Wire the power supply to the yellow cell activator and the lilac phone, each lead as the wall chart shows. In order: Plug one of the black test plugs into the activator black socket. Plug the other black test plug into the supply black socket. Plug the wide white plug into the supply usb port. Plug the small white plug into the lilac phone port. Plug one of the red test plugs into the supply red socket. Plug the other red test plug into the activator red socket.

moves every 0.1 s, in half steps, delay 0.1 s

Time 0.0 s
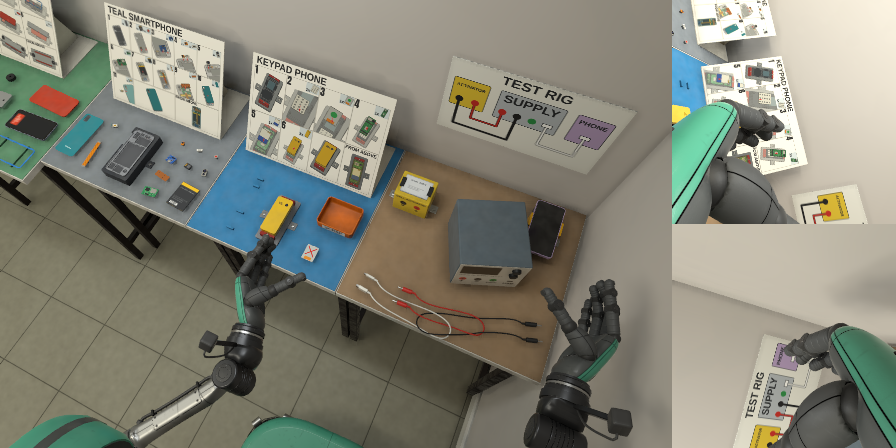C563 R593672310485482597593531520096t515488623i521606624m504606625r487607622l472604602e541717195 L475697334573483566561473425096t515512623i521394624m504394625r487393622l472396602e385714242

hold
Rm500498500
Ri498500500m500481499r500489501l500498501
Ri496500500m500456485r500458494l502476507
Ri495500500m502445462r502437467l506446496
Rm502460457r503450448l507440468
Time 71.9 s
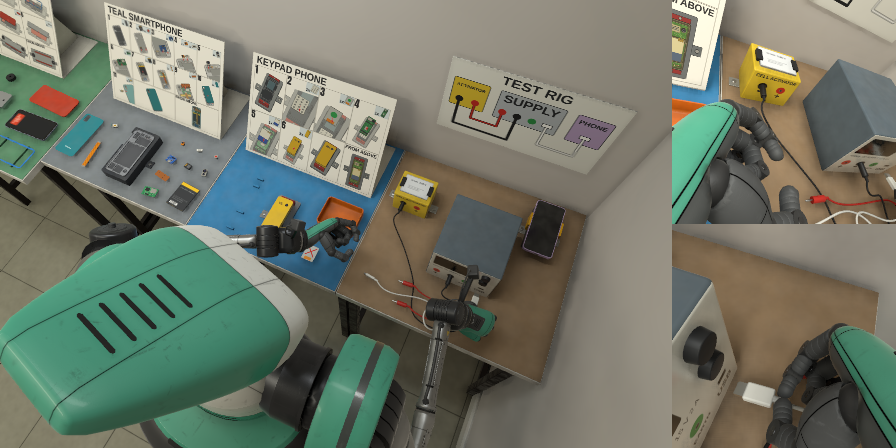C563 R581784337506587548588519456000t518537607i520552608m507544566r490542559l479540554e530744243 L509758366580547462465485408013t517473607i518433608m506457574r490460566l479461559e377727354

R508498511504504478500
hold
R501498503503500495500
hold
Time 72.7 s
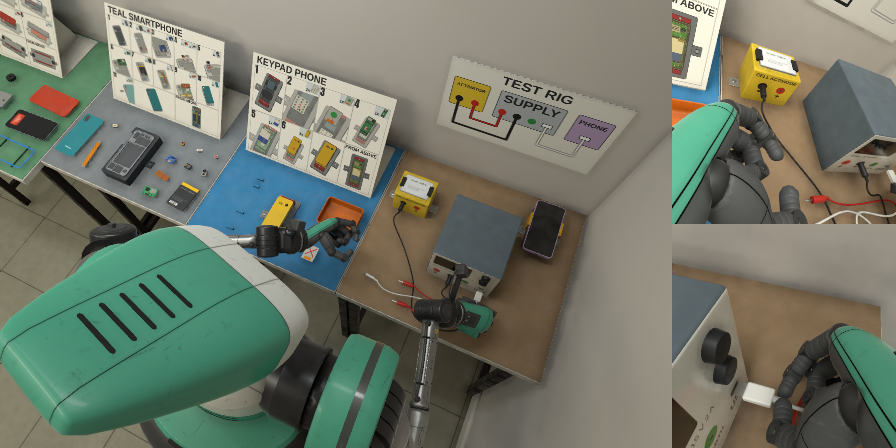C563 R583783339520584551589507454000t518537607i520552608m507544566r490542559l479540554e530744243 L509758366580547462465485408013t517473607i518433608m506457574r490460566l479461559e377727354

R500500504
R503500508
R505500512503502499500
R505498509
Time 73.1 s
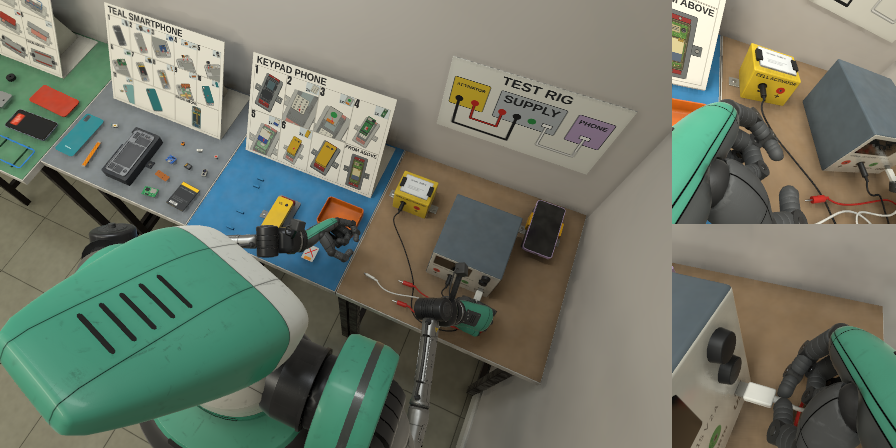C563 R584783340520584551588507454000t517537607i520553608m507544566r490542559l479540554e530744244 L509758366580547462465485408013t517473607i518433608m506457574r490460566l479461559e377727354

R502498505500500500500t501503498i500496498
Rt501504498l500501499
Rt502505497i501495497m500501498r500501499
R502500505t502506497i501494497r500501498l500501498
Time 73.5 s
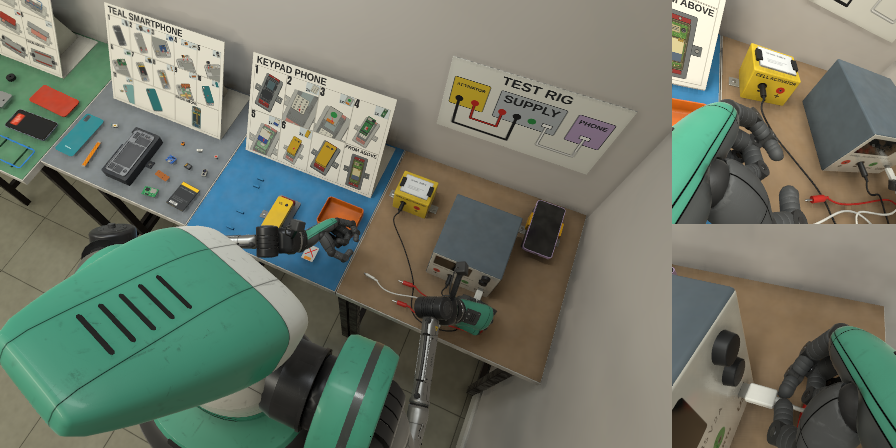C563 R584783340520584551588507453000t517537606i519552608m507544566r490542559l478541553e530745245 L509758366580547462465485408013t517473607i518433608m506457574r490460566l479461559e377727354

R505500509t502507497m500501498
R506498514503498499500m500500498
R508498520r500500499l500500499
R509498522
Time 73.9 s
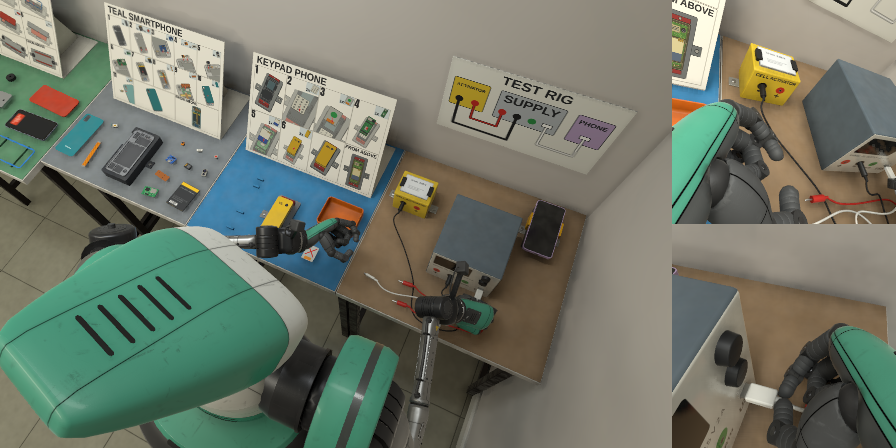C563 R584783341520583552588507454000t517537606i519553608m507545563r490543557l478542552e530745245 L509758366580547462464485408013t517473607i518433608m506457574r490460566l479461559e377727354

R510498525
R508498524
R508498524
R507498521
